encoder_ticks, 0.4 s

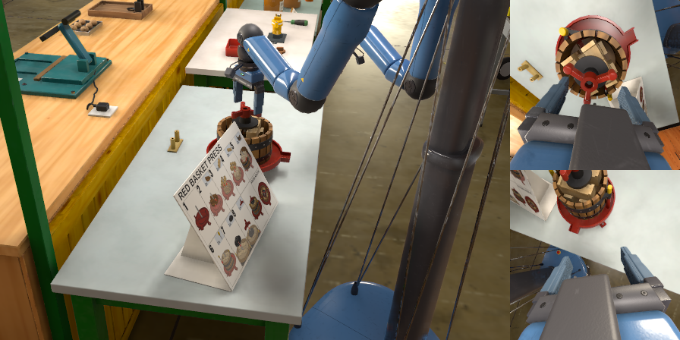R joints 19 -7 122 34 -105 -67, 423 -207 1038, 27 47 -84, 87 -50 0, 92. L joints -22 21 87 0 -107 -82, 529 39 1005, 2 0 -100, -97 23 -2, 94. Torso joints 828. Base. Camera -482 1304 1761, 52 -67 -53, -78 -62 3
2265,1967,3434,2431,855,1281,92,1801,2283,3043,2045,829,1120,94,828,0,0,2048

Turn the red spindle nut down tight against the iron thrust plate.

2264,1969,3431,2430,856,1281,94,1803,2160,3244,2048,907,1116,94,828,0,0,2048
